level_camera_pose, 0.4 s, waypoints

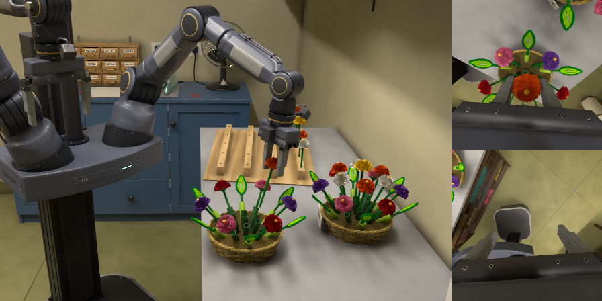R -345 308 942, 0 100 0, -73 0 -69, 110. L 135 500 1110, -10 99 -6, 54 0 -84, 46. Base. Camera 1512, 1 38 93, 100 -2 0
R414577486500600500427500431110 L534625527490599494554500416046 B500500500

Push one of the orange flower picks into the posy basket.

L533626527490599493555500416036
